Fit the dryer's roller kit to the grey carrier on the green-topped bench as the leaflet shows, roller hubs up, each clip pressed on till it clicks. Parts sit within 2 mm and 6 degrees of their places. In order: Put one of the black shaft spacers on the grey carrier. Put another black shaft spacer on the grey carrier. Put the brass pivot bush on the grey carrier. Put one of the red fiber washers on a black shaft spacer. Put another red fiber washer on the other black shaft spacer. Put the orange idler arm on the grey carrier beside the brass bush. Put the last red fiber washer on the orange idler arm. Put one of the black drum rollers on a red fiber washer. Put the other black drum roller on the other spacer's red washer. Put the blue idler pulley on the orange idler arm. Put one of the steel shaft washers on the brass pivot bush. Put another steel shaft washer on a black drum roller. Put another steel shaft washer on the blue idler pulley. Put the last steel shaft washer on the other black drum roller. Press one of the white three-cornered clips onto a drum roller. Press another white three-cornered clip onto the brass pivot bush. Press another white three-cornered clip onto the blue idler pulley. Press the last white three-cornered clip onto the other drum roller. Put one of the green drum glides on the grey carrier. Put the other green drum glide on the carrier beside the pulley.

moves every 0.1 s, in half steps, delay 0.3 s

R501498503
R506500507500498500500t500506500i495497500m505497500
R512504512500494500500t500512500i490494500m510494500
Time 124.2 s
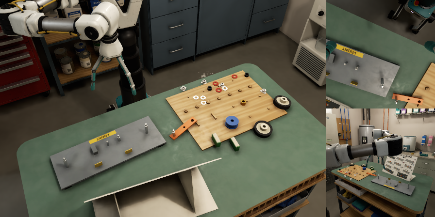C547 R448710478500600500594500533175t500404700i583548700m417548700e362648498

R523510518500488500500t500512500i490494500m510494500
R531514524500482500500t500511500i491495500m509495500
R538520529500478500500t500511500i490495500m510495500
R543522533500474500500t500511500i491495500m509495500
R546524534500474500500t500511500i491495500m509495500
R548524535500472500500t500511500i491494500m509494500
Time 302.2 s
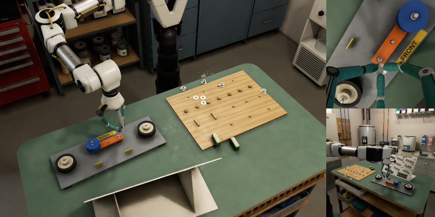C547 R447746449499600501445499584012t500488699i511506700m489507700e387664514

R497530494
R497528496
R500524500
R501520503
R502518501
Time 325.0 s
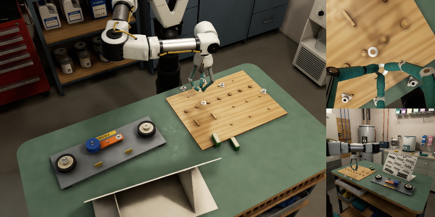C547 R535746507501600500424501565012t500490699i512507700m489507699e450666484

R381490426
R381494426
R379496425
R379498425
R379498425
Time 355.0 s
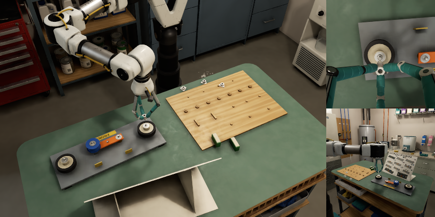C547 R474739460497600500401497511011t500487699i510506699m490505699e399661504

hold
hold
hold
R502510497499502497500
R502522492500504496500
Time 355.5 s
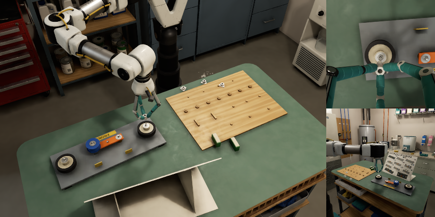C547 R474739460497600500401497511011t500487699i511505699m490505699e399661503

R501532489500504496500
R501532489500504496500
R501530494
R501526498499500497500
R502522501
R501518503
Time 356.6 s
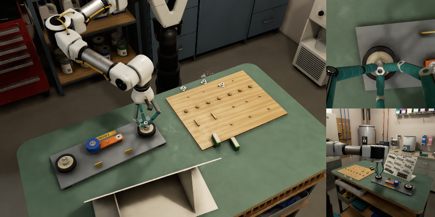C547 R475749457501600500401501513011t500487699i511505699m490505699e399664504

R503502504
R503508504
R501512503
R501514503
R501518503
R501524503
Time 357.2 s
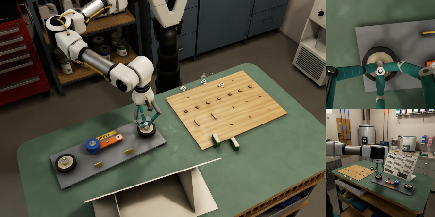C547 R475749457501600500401501513011t500487699i510505699m490505699e399665503

R501526503
Ri485492495m515492495
R501518503
R501510503
R501502503
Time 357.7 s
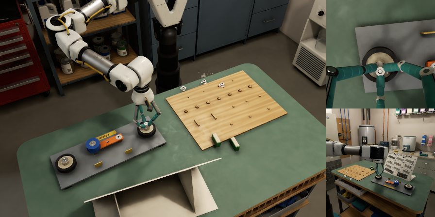C547 R475750457501600500401501513010t500487699i511505698m491505698e399665503

R500494504
R500490504
R500488504
hold
hold
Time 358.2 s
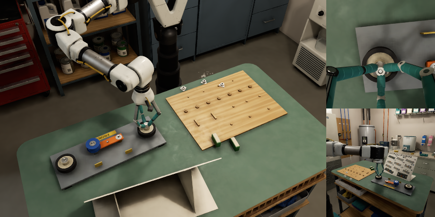C547 R475750457501600500401501512011t500488699i510506699m491506699e400665503

hold
R500496504
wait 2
Rm514490493
Rt500508498i491494496m509494496
R501492503t500501500i498499500m502499500
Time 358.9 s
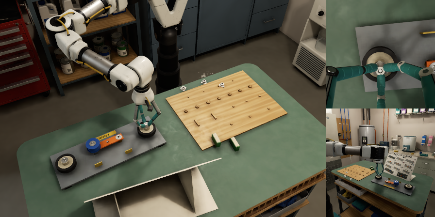C547 R475749457501600500401501513011t500487699i510506699m491506700e399665504

R501490503t500499500i501501500m499501500
Rt500499500i501501500m499501500
Rt500499499i502501499m498501499
Rt500498500i502501500m498501500
Rt500494500i505503500m493504500
Rm494503500
Rt500497500m495502500
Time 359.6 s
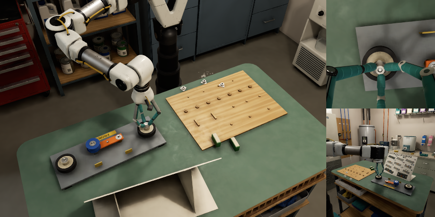C547 R475748458501600500401501512015t500485700i512507699m490507700e399665504

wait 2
R501496503
R503488504
R505470507
R520454518
R546452540
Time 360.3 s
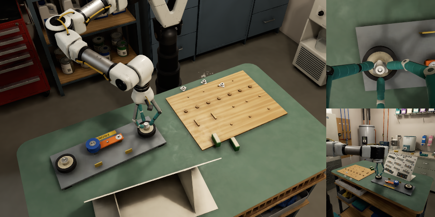C547 R475748457501600500401501512028t500479700i517510699m482510700e399665504

R577460564
R598474583
R611482592500498500500
R617488598500496500500e567496458
R618492601
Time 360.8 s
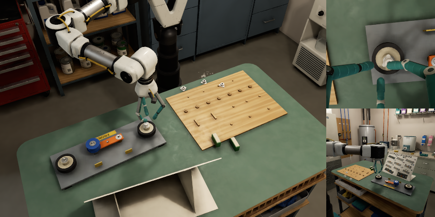C547 R480742462501600500401501513028t500479700i517510699m482510700e401663502

R620496602
R620498602
R618498601500498500500
R618498601
R617498602500498500500e618500465
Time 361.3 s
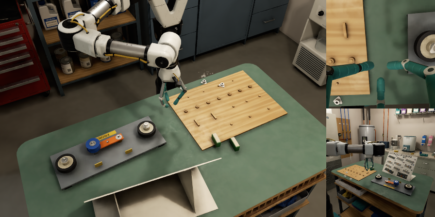C547 R503740480501600499401501511028t500479700i517510699m482510700e415663493

R618498601500498500500
R618498601
R618498601500498500500
R618500601
R618502601501498498500
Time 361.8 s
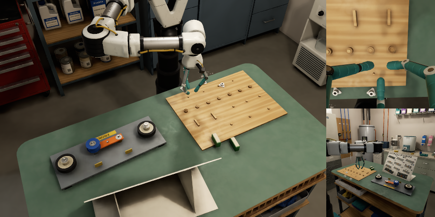C547 R526740499500600499400500510028t500479700i517510699m482510700e440663485

R618508601501498498500
R614518596e640510521
R602530587500498500500e621518525
R583542572e598522525
R557550550
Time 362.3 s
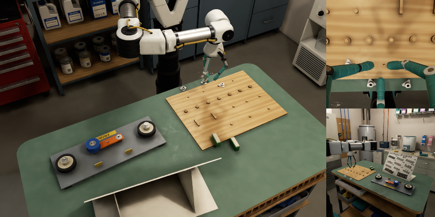C547 R552741520500600500400500509028t500479700i517510699m482510700e475665485

R532546532
R514532515
hold
hold
hold
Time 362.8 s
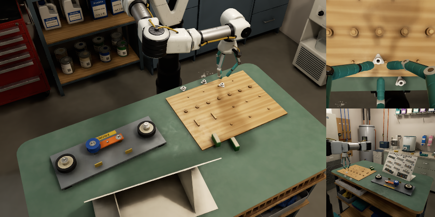C547 R565748531499600500400499508028t500479700i517510699m482510700e489669488

hold
R501510503500498500500
R500524504
R500538504
R500544504501498498500
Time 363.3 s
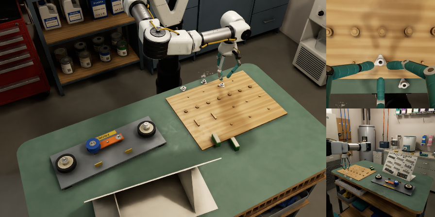C547 R566751532500600500400500507028t500479700i517510699m482510700e489670488

R499548502
R498548503
R499538502
R501524503
R501512503
